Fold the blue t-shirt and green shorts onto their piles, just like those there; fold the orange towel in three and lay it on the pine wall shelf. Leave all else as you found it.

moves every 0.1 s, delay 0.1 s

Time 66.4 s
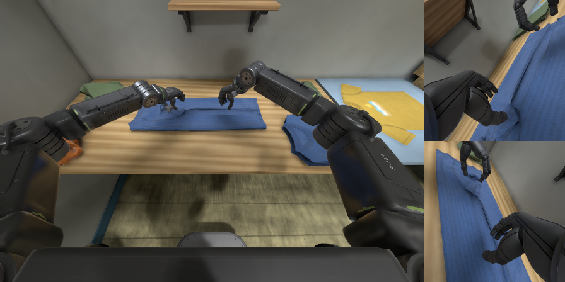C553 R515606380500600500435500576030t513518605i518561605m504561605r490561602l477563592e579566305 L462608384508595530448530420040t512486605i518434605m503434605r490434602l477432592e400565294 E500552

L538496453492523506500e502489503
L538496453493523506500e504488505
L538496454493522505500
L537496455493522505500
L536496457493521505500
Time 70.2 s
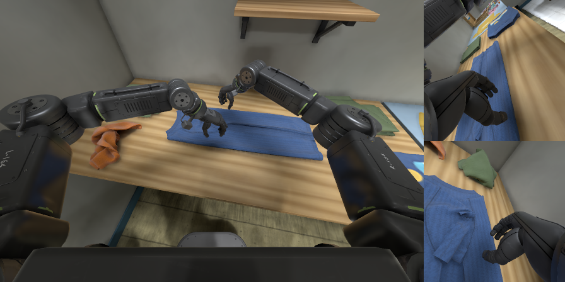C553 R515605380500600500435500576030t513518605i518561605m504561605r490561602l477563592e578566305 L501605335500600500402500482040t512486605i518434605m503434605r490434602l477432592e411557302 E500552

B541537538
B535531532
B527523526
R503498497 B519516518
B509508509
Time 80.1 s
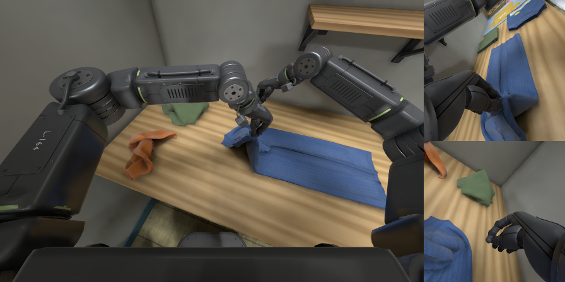C553 R548589364500600500435500576000t512548601i521540601m503541604r489542602l476544592e607560288 L535589323500600500402500482000t512467606i518455606m503455606r489461603l476460592e438547310 E500552

hold
R496500499t496490503m500503501r500502500l500502500 L495500500
R491501501t496479505i501510502m499513502r500509501l498509501 L488502502
R486503503t496468505i501524502m500522502r500523501l499521501 L481505505
R482504504t496466504i502525501m500526501r500524500l501523500 L476508507
R480505505t499477502i500519500l502516499 L474511508
R478506505t501489500i499509500m501508499l502508499 L473514508
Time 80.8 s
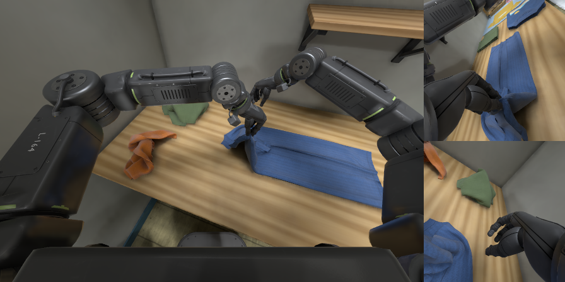C553 R545590364500600500435500576017t509526606i523555603m502556606r489557604l475558593e604561290 L531590325500600500402500482000t512467606i518455606m503455606r489461603l476460592e433549309 E500552

R478507506 L472516508e478508495
R477508507t502499499i497501501 L472518508
R476509508 L471520509
R476510508i497500501 L472523509
R476511508t501500499 L473526509
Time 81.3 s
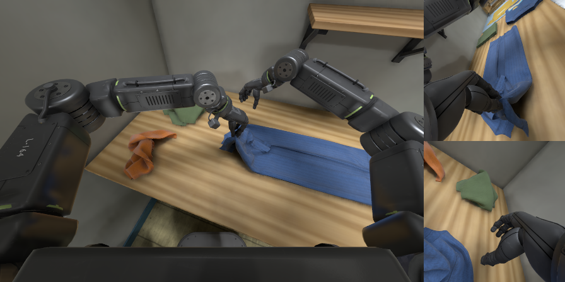C553 R537593367500600500435500576046t510510607i521568603m503568605r489569602l477571592e599562294 L520596329500600500402500482000t512467606i518455606m503455606r489461603l476460592e423552307 E500552

R477512508i499500501 L474529508
R478513509e481503512 L476531507
R478514509t501500499i499500501m500500501 L478532506
R479514509 L482532505
R481514509t501500499 L485531503
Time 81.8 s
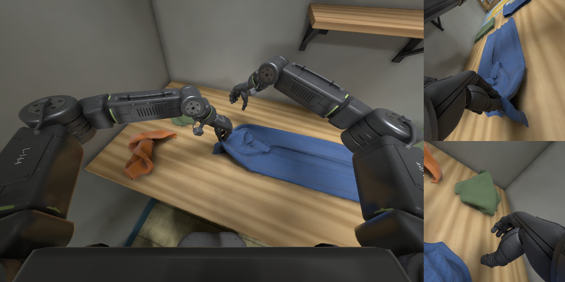C553 R526599372500600500435500576046t511510605i518569605m503568605r489569602l477571592e591564299 L508610333500600500402500482000t512467606i518455606m503455606r489461603l476460592e416560304 E500552

R483514509 L488530502
R485513508 L489529501e496513496
R486513507 L492527500e498511497
R488512507 L493525499
R491509505 L495519499
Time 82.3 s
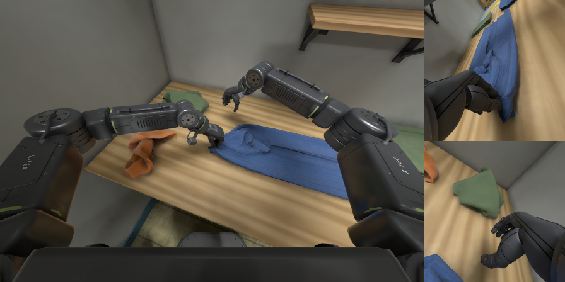C553 R519605376500600500435500576045t512510604i518569605m503568606r489569602l477571592e584566303 L503622334500600500402500482000t512467606i518455606m503455606r489461603l476460592e413566302 E500552

R495505503 L497511499
hold
hold
L500500499
hold
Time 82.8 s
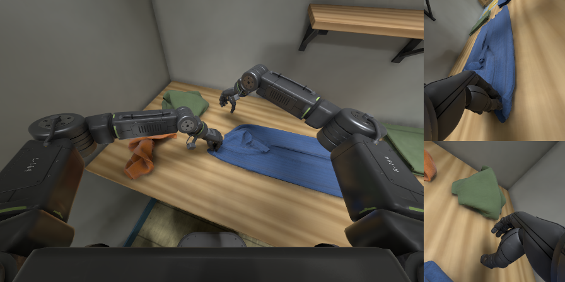C553 R517607378500600500435500576045t512510604i518569605m503568606r489569602l477571592e581567304 L502628334500600500402500482000t512467606i518455606m503455606r489461603l476460592e413568301 E500552

hold
hold
L500500499
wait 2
R510500494500499500500t500498500i500502500m500502500r500502500l500502500 L500500499
R522501490500498500500
R533503486500497500500
R538505485500496500500
R538508484500496500500
